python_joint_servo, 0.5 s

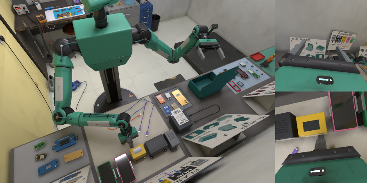R joints 53 19 -67 93 30 -84 58, 660 -28 877, 49 5 -87, 10 -100 0, 0. L joints 3 46 53 128 -102 73 -1, 464 521 1275, 97 -21 -13, -20 -98 7, 110. Torso joints 676. Base. Camera 892 -94 1816, -53 22 -82, 35 94 2
right.servo_j([0.920, 0.331, -1.165, 1.632, 0.525, -1.462, 1.008])
right.gripper.move(0.000)
left.servo_j([0.059, 0.800, 0.930, 2.242, -1.779, 1.274, -0.012])
left.gripper.move(0.110)
torso.move(0.676)
base.move(0.000, 0.000, 0.000)

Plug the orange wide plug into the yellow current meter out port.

right.servo_j([0.886, 0.355, -1.188, 1.697, 0.493, -1.450, 1.026])
right.gripper.move(0.032)
